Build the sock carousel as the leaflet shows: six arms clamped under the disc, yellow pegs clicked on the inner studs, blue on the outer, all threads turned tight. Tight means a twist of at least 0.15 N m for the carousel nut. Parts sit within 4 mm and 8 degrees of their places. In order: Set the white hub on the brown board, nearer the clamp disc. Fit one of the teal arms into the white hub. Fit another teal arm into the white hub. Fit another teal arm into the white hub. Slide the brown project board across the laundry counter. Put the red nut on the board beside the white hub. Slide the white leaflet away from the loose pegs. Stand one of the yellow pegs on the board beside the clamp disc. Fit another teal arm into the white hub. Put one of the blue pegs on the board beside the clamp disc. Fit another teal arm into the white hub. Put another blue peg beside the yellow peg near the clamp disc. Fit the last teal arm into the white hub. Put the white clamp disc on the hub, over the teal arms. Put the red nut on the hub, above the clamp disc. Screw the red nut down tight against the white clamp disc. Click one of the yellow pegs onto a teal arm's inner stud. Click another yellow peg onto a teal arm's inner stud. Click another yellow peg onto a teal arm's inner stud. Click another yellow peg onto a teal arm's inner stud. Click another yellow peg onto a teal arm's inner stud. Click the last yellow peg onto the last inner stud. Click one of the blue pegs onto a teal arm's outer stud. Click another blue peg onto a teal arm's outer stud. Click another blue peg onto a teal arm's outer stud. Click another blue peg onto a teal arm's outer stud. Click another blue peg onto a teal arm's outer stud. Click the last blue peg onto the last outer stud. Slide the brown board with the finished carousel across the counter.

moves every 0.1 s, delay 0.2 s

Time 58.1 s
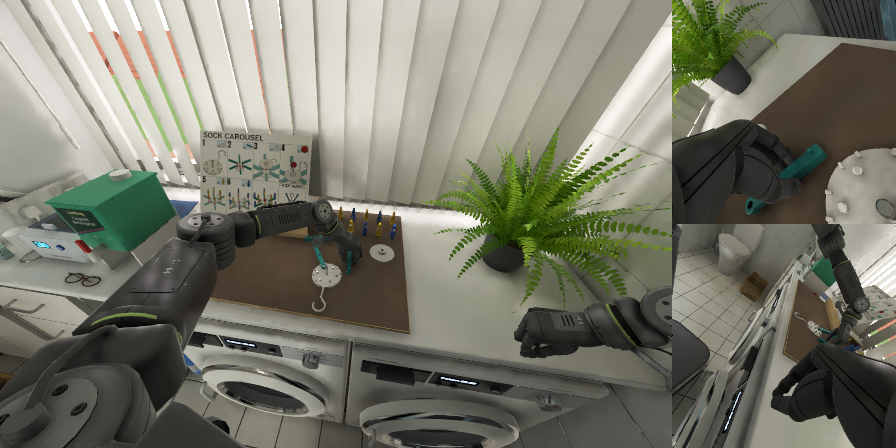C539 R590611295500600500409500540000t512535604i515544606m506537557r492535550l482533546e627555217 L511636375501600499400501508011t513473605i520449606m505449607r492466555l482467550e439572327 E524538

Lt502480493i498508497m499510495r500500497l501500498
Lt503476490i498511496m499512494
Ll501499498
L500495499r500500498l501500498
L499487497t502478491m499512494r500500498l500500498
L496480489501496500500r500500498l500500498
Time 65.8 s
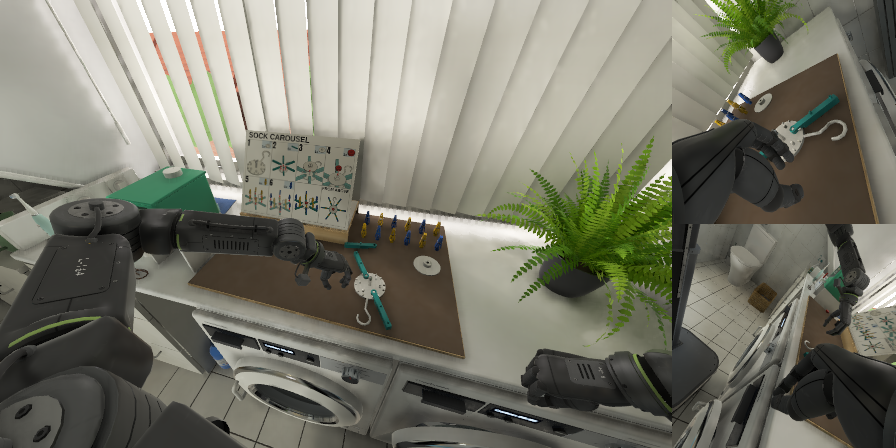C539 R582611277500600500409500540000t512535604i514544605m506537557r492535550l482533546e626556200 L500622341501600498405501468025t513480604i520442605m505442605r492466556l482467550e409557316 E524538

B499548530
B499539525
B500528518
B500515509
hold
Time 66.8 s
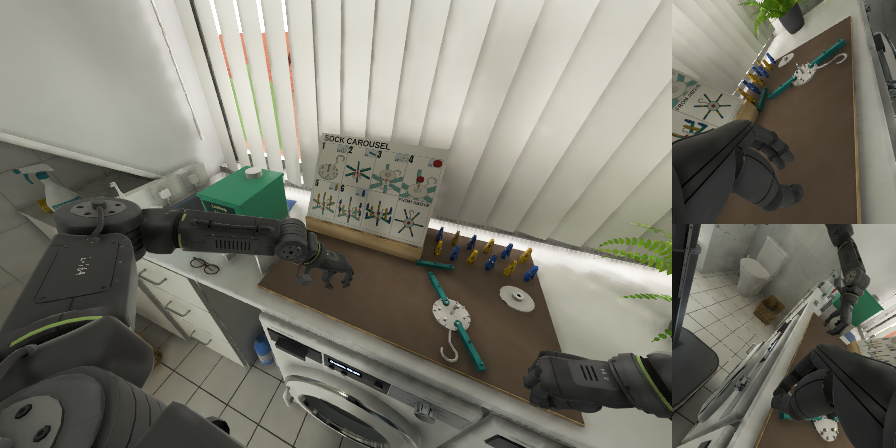C538 R582612277500600500409500541000t512535604i514544605m506537557r492535550l482533546e626556201 L501622341501600499405500468025t513480604i520442605m505442605r492466556l482467550e408557317 E524538

hold
hold
R500502518500508500500t501502498r500500501
R500505538500517500500t501498499i500501500m500500501l500500501
R499507559500525500500t500490500i499510501m500500503r500500502l500500502
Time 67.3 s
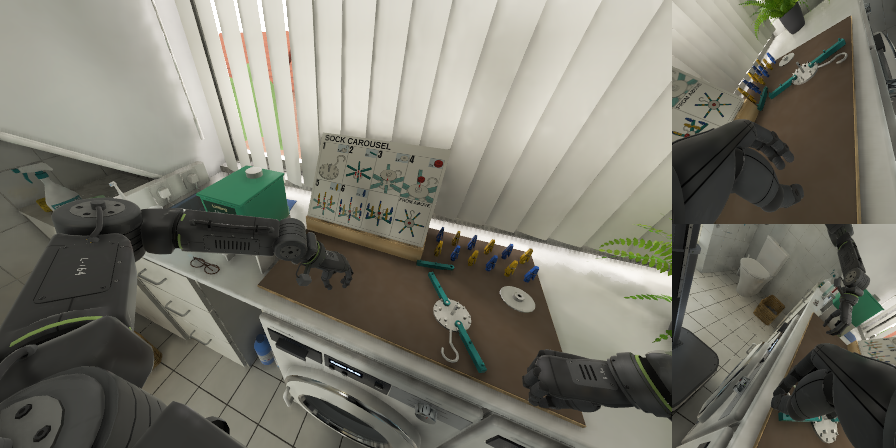C538 R582611277500600500409500540000t512535604i514544605m506537557r492535550l482533546e627556200 L501622341501600499405501468025t513480604i520442605m505442605r492466556l482467550e409557316 E524538

R499509571501530500500t500485501i498515501m500500504l500500503
R499510577501533500500i499513500m500500504r500500502e497498560
R499510579501534500500m500500502e492496564
R500509580502535499500r500500502l500500501e487495566
R499509580502535499500i499500500e482496566
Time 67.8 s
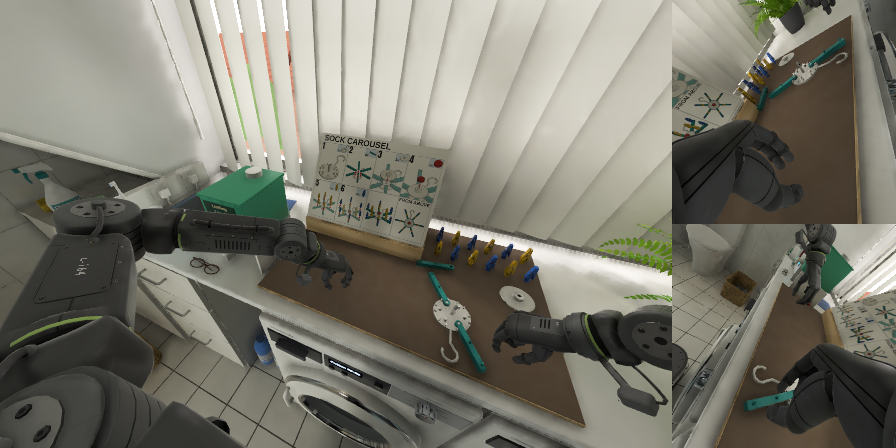C539 R583615299500600498426501567012t512522604i513557606m506537562r492535553l482533549e627556218 L501622341501600499405500468025t513480604i520442605m505442605r492466556l482467550e409557316 E524538

R499509580502535499500
R499509581502535499500r500499501
R500509581502535499500t500501500l501500500
R500509581503535499500
R499511578503534499500e449510564
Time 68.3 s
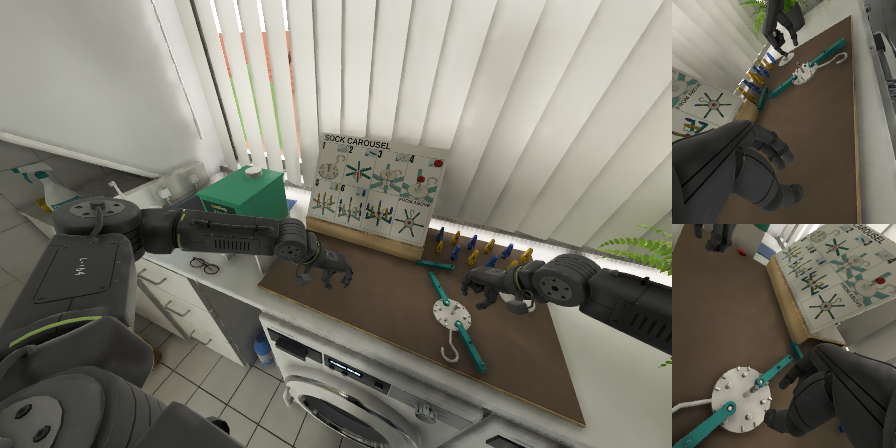C539 R583619332500600498466502594016t512519604i512559606m506537562r492535555l482533550e619555245 L501622341501600499405501468025t513480604i520442605m505442605r492466556l482467550e409557316 E524538

R499512574503532499500
R499514561502527499500
R499514546502521498500
R500511526502514499500
hold
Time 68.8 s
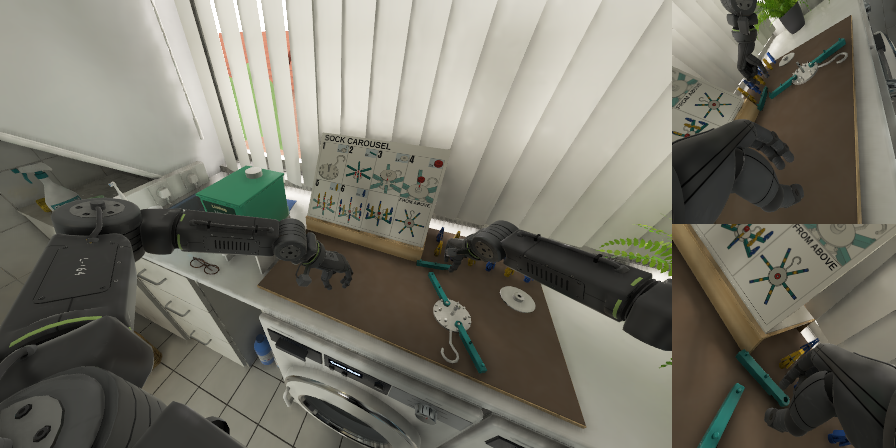C539 R583624363499600499511502599015t512520604i512559606m506537562r492534555l482533550e600560269 L501622341501600499405501468025t513480604i520442605m505442605r492466556l482467550e409557316 E524538

R501502503
R501500500501501499500
hold
hold
hold
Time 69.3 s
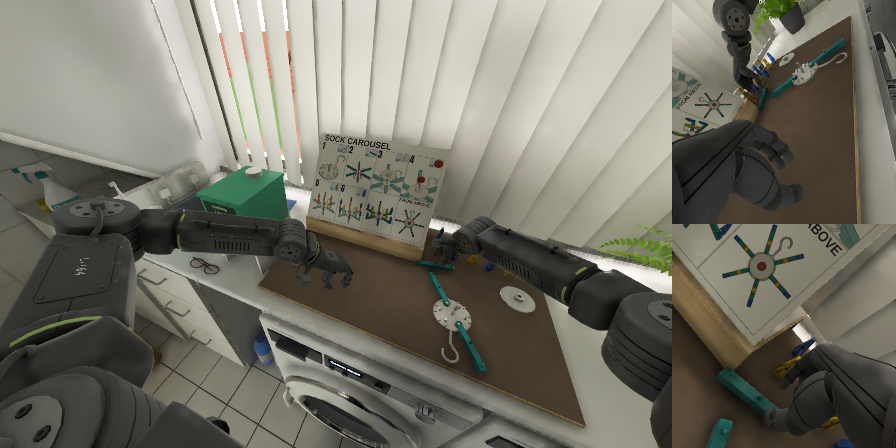C539 R583627370500600500523500597015t512520604i512559606m506537562r492534555l482533550e591563275 L501622341501600499405501468025t513480604i520442605m505442605r492466556l482467550e409557316 E524538

R500507499
R500515499
R500521499
R500521498t500502500i500496500
R499516498t500505500i500494500
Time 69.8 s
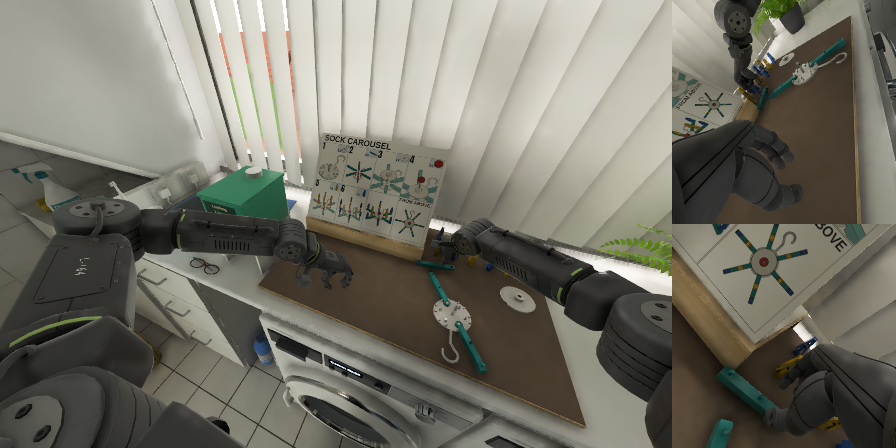C539 R583629370500600500523500597015t512520604i512559606m506537562r492534555l482533550e591565276 L501622341501600499405501468025t513480604i520442605m505442605r492466556l482467550e409557316 E524538

R500511498i501494500
Rt500504500i501494500
Rt500504500i501494500
Rt500504500i501494500
Rt500501500i500497500
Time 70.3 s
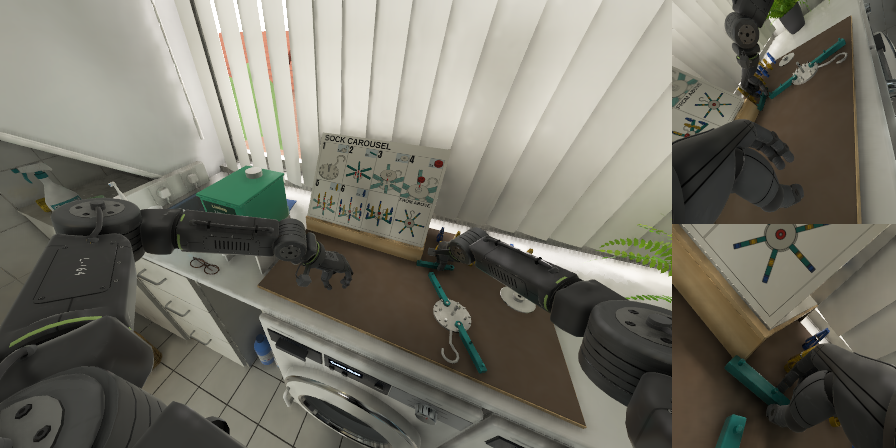C539 R583636370500600500523500597007t513525604i513552606m506537562r492534555l482533550e588569276 L501622341501600499405501468025t513480604i520442605m505442605r492466556l482467550e409557316 E524538

Rt501505498i501493497
Rt501510496i502488495m500500497r500500498l500500498
Rt501514495i502486494
Rr500500497
Rm500500497l501500498
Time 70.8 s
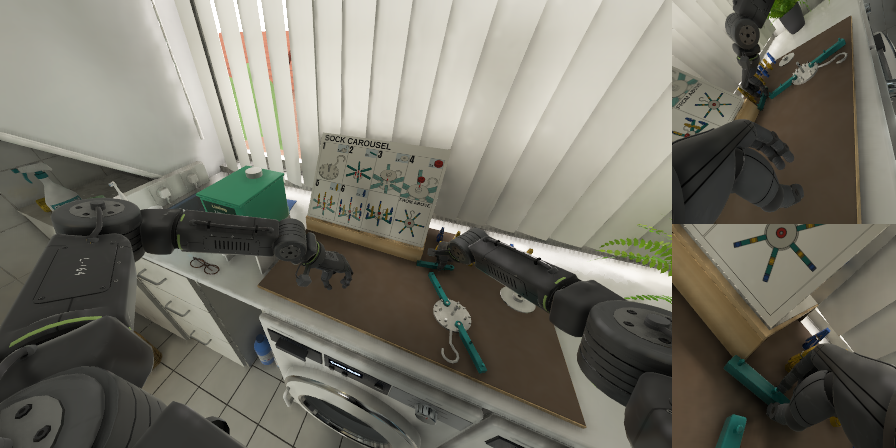C539 R583636370500600500523500597004t513526604i514548605m506537561r492534555l482533549e588569276 L501622341501600499405501468025t513480604i520442605m505442605r492466556l482467550e409557316 E524538

Rr500500498
R500498497t502513496m500500497r500500498l500500498
R500497496
R500496495m500500498r500500498l500500498
R500495493
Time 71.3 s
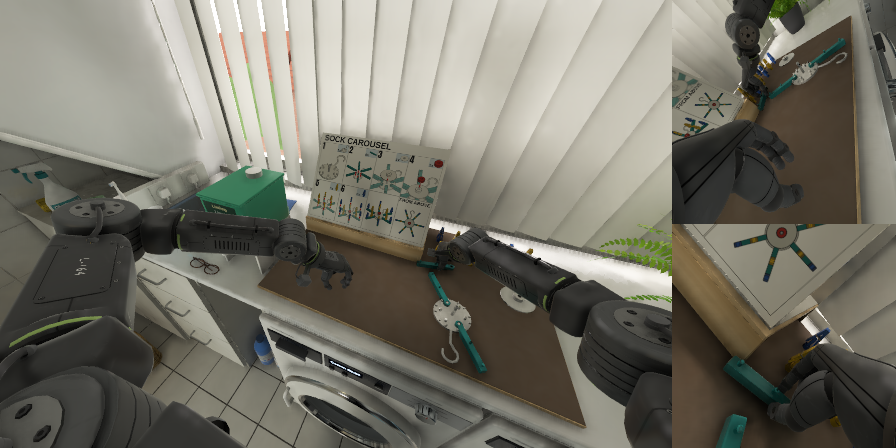C539 R583636370500600500523500597003t512527604i513548605m506537557r492534551l483533546e588569276 L501622341501600499405501468025t513480604i520442605m505442605r492466556l482467550e409557316 E524538

R500493492m500500498r500500498l500501498
R500491492
R500489492
R500489493m500501498r500501499l500501499
R499488495
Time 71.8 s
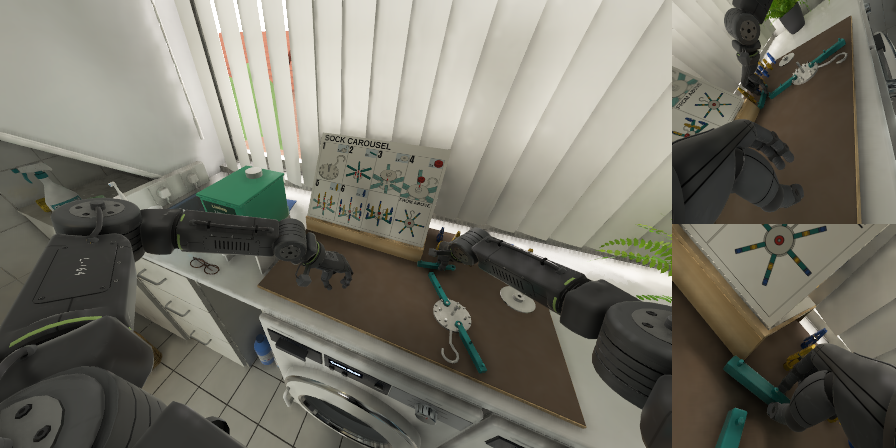C539 R583634369500600500523500597003t513527604i513548605m506537554r492534549l482534544e591567275 L501622341501600499405501468025t513480604i520442605m505442605r492466556l482467550e409557316 E524538

R500487497
R500484497e502490501
R500481498r499501499e502489500
R500477498e502485500
R500473498e503486499
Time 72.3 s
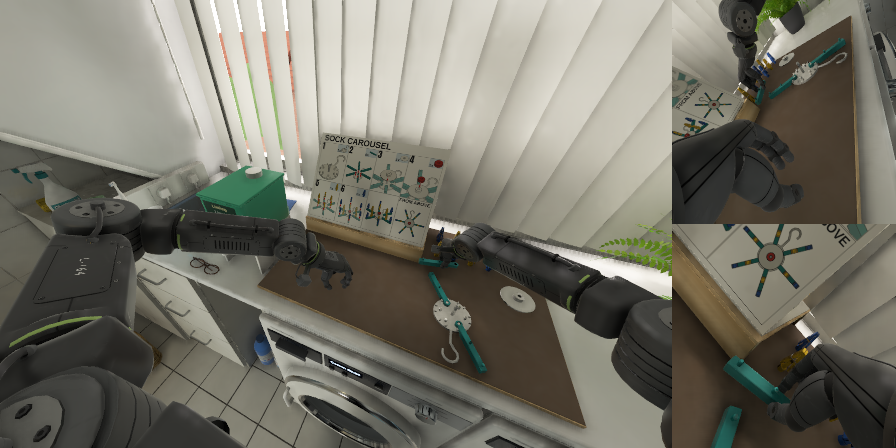C539 R583629367500600500523500597004t513527604i513548605m506538552r492535548l482535543e594564273 L501622341501600498405501468025t513480604i520442605m505442605r492466556l482467550e409557316 E524538

R499472495500498501500
R496475488500495501500
R491480475500488500500
R484486458500479500500
R478491442500471500500e538489463
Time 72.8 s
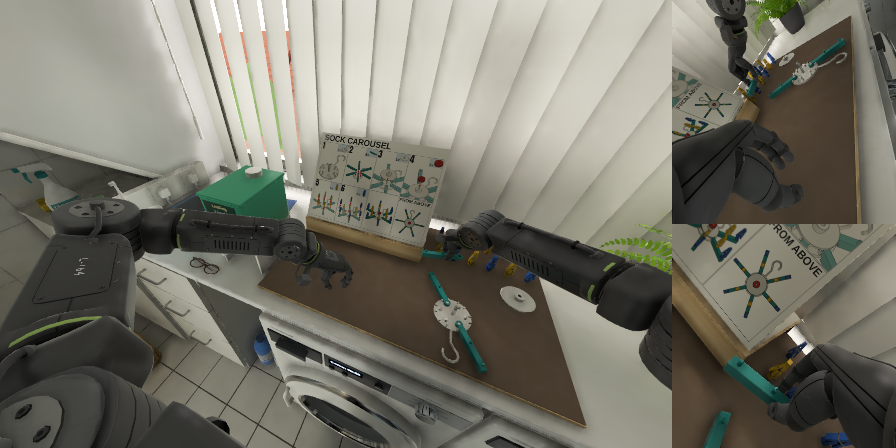C539 R582619366500600500521500598004t513527604i513548605m506538552r491535547l482535543e597557272 L501622341501600498405501468025t513480604i520442605m505442605r492466556l482467550e409557316 E524538

R474496430499465501500e540492456
R471503424499462501500e536496455
R470512423499461501500e531503457
R472523428499464501500e524509464
R475532437499468501500
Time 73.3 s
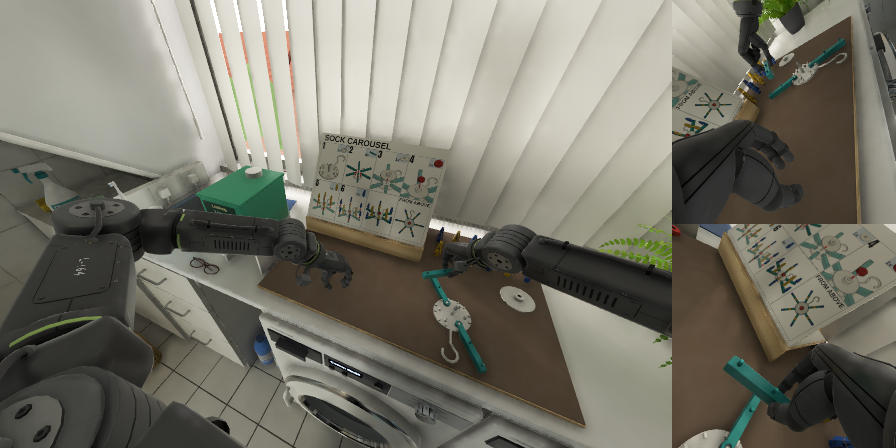C539 R573616345501600501482499598004t513527604i513548605m506538552r491535547l482535543e612553257 L501622341501600499405501468025t513480604i520442605m505442605r492466556l482467550e409557316 E524538

R481537451499475501500
R487535468499483501500
R492528481
R496517490499496501500
hold
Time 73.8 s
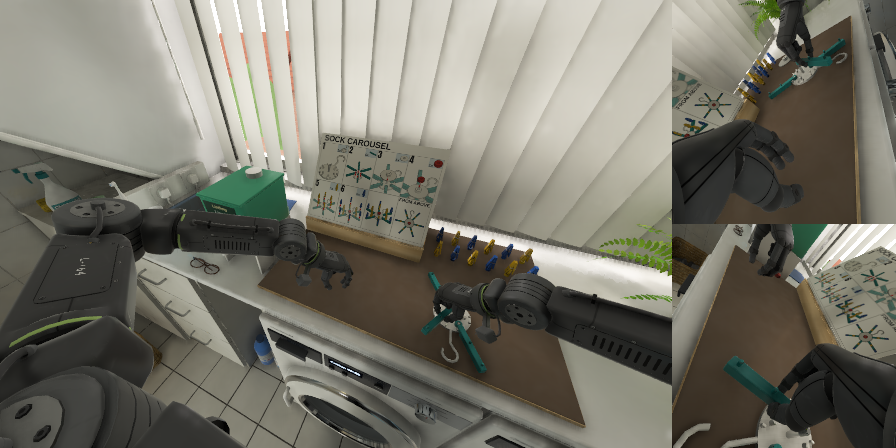C539 R564628322500600501444499583004t513527604i513548605m506538552r491535547l482535543e619558246 L501622341501600499405501468025t513480604i520442605m505442605r492466556l482467550e409557316 E524538

hold
hold
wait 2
R500500500500501501500
R500501501501502501500
hold
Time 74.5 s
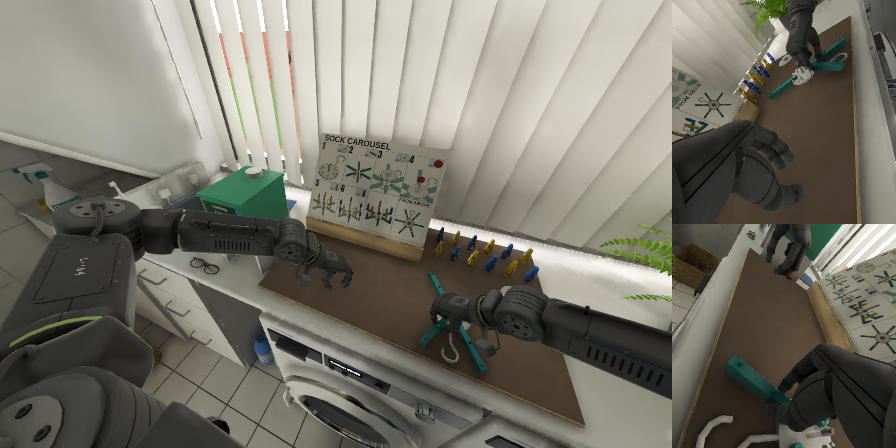C539 R563632319499600500441500581004t513527604i513548605m506538552r491535547l482535543e619560245 L501622341501600499405501468025t513480604i520442605m505442605r492466556l482467550e409557316 E524538

R499501500
R499502499
R499504499
R500506499
R500507499
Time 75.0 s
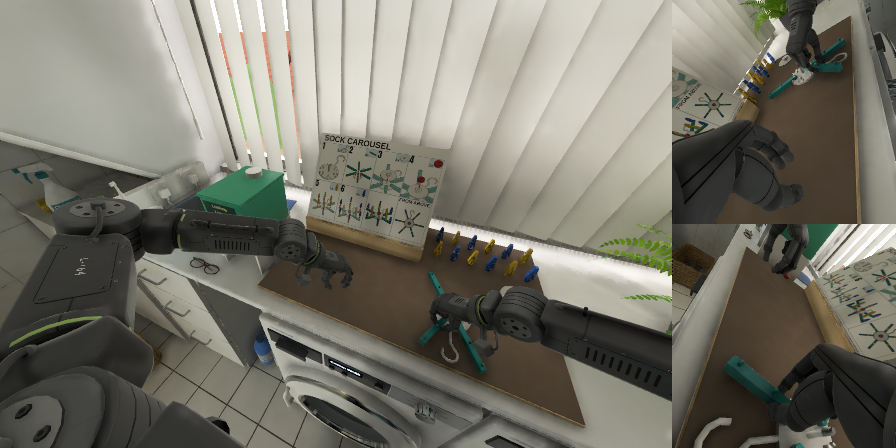C539 R563633320499600501443499582004t513527604i513548605m506538552r491535547l482535543e619561245 L501622341501600499405501468025t513480604i520442605m505442605r492466556l482467550e409557316 E524538

R500507499
R500507499
R500507499i502488496r500501500
hold
hold
